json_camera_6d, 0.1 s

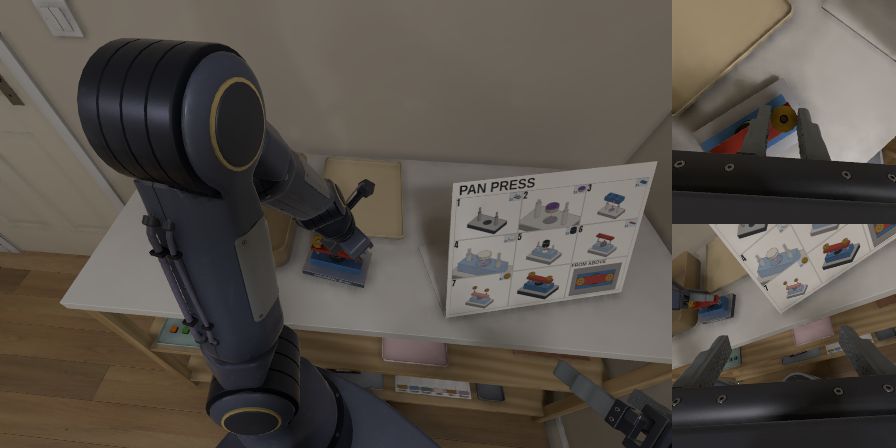R 324 198 393, -12 -18 98, 91 38 18, 110. L 47 52 719, 34 37 87, 62 61 -50, 26. Base. Head 38 51. Camera 685, 0 -63 -77
{"right": {"position": [0.324, 0.198, 0.393], "rotation": [0.405, -0.907, -0.119, 0.906, 0.380, 0.184], "gripper": 0.110}, "left": {"position": [0.047, 0.052, 0.719], "rotation": [0.711, -0.703, 0.025, 0.618, 0.607, -0.499], "gripper": 0.026}, "base": [0.000, 0.000, 0.000], "head": [0.665, 0.887]}

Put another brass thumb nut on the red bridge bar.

{"right": {"position": [0.324, 0.197, 0.393], "rotation": [0.404, -0.907, -0.119, 0.906, 0.380, 0.184], "gripper": 0.110}, "left": {"position": [0.047, 0.052, 0.720], "rotation": [0.712, -0.702, 0.026, 0.618, 0.608, -0.498], "gripper": 0.040}, "base": [0.000, 0.000, 0.000], "head": [0.662, 0.887]}
